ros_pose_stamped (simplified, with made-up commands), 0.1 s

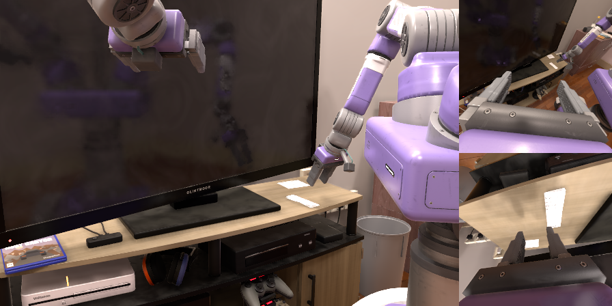R 224 -568 542, 33 -38 -87, 75 66 0, 45. L 500 98 909, 3 -93 -37, -100 -2 -1, 94. Camera 298 763 911, 15 -97 -21, -99 -15 0
right_pose: {position: {x: 0.2235, y: -0.5679, z: 0.5425}, orientation: {x: 0.396, y: 0.881, z: -0.107, w: 0.237}}
right_gripper: {position: 0.0449}
left_pose: {position: {x: 0.4998, y: 0.0977, z: 0.9088}, orientation: {x: 0.590, y: -0.581, z: 0.404, w: 0.389}}
left_gripper: {position: 0.0940}

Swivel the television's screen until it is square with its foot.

right_pose: {position: {x: 0.2281, y: -0.5653, z: 0.5423}, orientation: {x: 0.394, y: 0.882, z: -0.107, w: 0.237}}
left_pose: {position: {x: 0.4999, y: 0.0977, z: 0.9086}, orientation: {x: 0.590, y: -0.580, z: 0.404, w: 0.389}}
